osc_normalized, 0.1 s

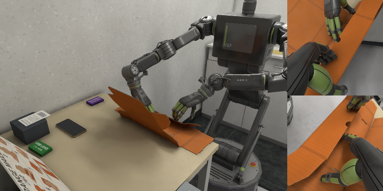R 606 -232 817, 4 -24 -97, -5 97 -24, 96, tips 24 15 126, 24 135 106, 4 151 104, -13 135 108, -38 123 85. L 519 -40 835, 18 -11 -98, -79 58 -21, 67, tips 15 -6 124, 21 -88 125, 4 -88 125, -12 -85 120, -27 -90 109. Base. Camera 1305 448 1402, -65 -62 -44, -68 73 -2

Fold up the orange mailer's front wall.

[0.000, 0.000, 0.000, 0.000, 0.000, 0.000, -1.00, 0.000, 0.000, 0.000, 0.000, 0.000, 0.000, 0.000, 0.000, 0.000, -0.015, 0.000, -0.004, 0.000, 0.000, 0.000, 0.002, 0.001, 0.000, 0.000, 0.000, 0.000, -0.41, 0.000, 0.000, 0.000, 0.000, 0.000, 0.000, 0.000, 0.000, 0.000, 0.000, -0.010, 0.001, 0.000, 0.000, 0.000, 0.000, 0.000, 0.000]
